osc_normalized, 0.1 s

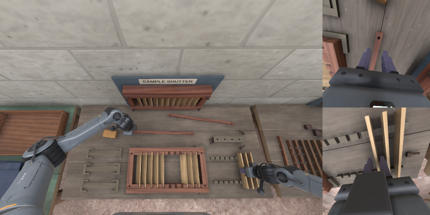R 146 -515 49, 0 0 -100, 0 -100 0, 23. L 393 197 57, 0 0 -100, 100 -1 0, 34. Base. Head 0 69. Camera 216 0 943, 36 0 -93, 0 -100 0

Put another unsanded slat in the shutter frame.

[0.000, 0.001, -0.003, 0.000, 0.000, 0.000, 0.51, 0.000, 0.000, 0.000, 0.000, 0.000, 0.000, 0.28, 0.000, 0.000, 0.000, 0.000, 0.000]
